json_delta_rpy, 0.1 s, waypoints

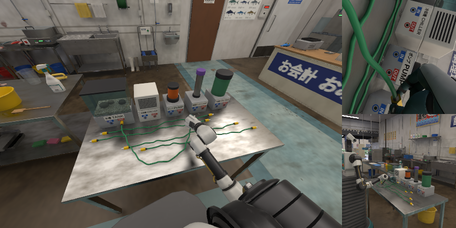R 495 -391 104, 59 -67 -45, 74 67 -3, 3, tips 16 35 124, 15 62 125, 7 45 63, -10 42 56, -22 41 51. Base. Head -24 42. Camera 82 -38 659, 66 -30 -69, -41 -91 1

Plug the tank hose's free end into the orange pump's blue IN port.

{"arm": {"position": {"x": 57.4, "y": 48.0, "z": -0.2}, "rotation": {"roll": 2.8, "pitch": 1.5, "yaw": 18.5}, "grip": 0.00, "thumb": {"thumb_x": 4.1, "thumb_y": 25.0, "thumb_z": -10.4}, "index": {"index_x": 4.5, "index_y": -25.0, "index_z": -10.5}, "middle": {"middle_x": 0.0, "middle_y": 0.0, "middle_z": -0.1}, "ring": {"ring_x": -0.1, "ring_y": 0.2, "ring_z": -0.2}, "little": {"little_x": 0.4, "little_y": 0.0, "little_z": -0.1}}, "base": {"forward": -0.2, "left": 0.5, "turn_left": 0.0}, "head": {"pan": 0.1, "tilt": 0.0}}
